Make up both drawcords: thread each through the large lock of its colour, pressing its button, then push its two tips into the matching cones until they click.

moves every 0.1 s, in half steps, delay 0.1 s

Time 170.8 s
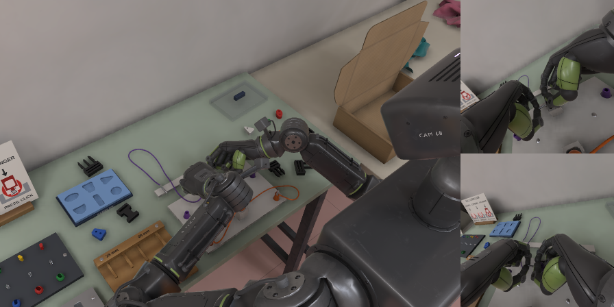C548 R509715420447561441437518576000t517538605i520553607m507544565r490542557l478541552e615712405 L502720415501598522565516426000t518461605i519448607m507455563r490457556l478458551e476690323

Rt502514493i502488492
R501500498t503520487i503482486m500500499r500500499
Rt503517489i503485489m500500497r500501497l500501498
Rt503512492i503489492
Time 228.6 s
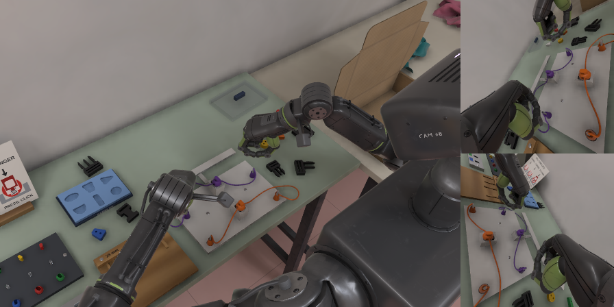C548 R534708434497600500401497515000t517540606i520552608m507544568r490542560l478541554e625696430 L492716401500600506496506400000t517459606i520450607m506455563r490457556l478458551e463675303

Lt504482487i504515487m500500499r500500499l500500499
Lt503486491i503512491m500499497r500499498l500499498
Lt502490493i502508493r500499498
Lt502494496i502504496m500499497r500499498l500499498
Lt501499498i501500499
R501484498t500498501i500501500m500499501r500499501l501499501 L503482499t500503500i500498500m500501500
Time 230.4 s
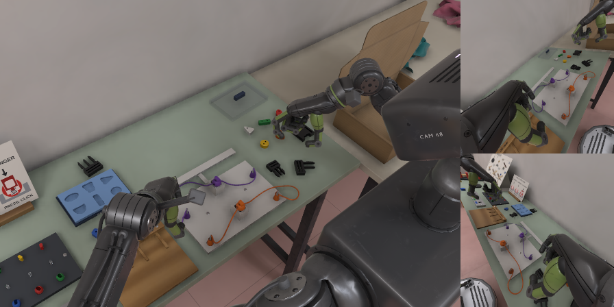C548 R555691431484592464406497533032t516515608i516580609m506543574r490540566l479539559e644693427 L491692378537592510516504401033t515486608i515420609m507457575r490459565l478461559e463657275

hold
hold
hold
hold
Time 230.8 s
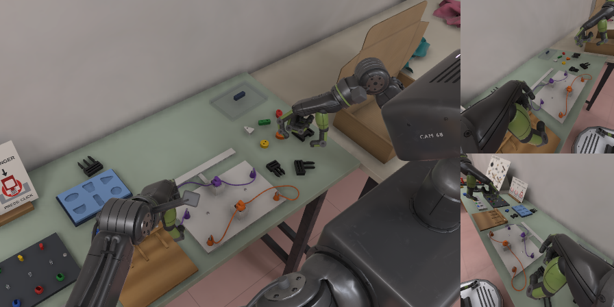C548 R557690430483590461406498534032t516515608i516580609m506543574r490540566l479539559e646693426 L491691376541591510517503401033t515486608i515420609m507457575r490460566l479461560e463655273

hold
hold
hold
hold
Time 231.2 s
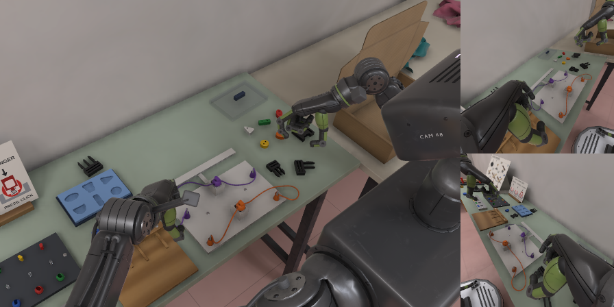C548 R557690431484590461406498534032t516515608i516580609m506543574r490540566l479539559e646693426 L491691376541591510517503401033t515486608i515420609m507456575r490460566l479461560e463655273

hold
hold
hold
hold
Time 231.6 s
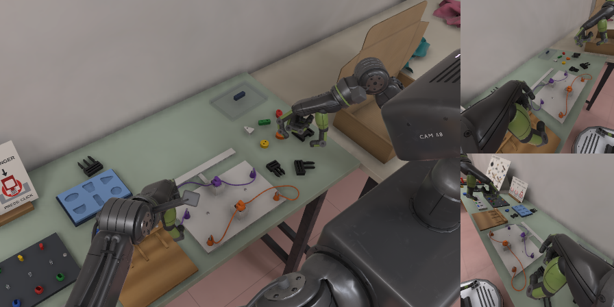C548 R557690431484590461406498534032t516515608i516580609m506543574r490540566l479539559e646693426 L491691376541591510517503401033t515486608i515420609m507456575r490460566l479461560e463655273

done
